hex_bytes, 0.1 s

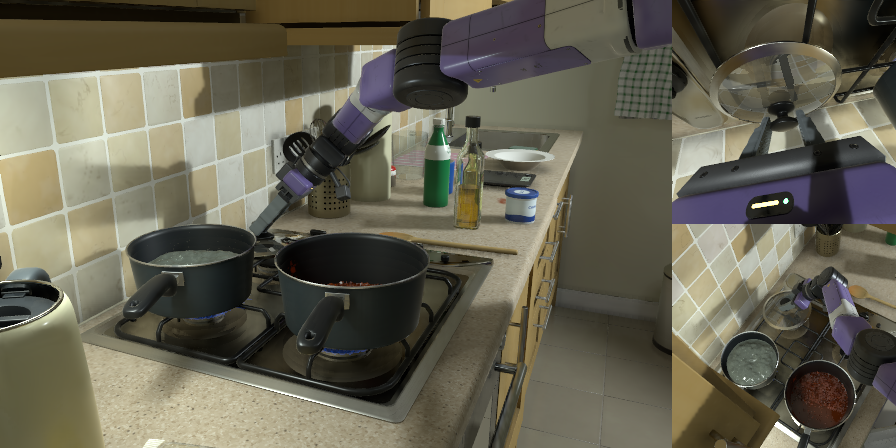R -154 371 1177, -67 74 8, -23 -10 -97, 42. Camera 1364, 0 30 95, 100 1 0

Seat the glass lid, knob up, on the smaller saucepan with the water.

800800800800800800B42
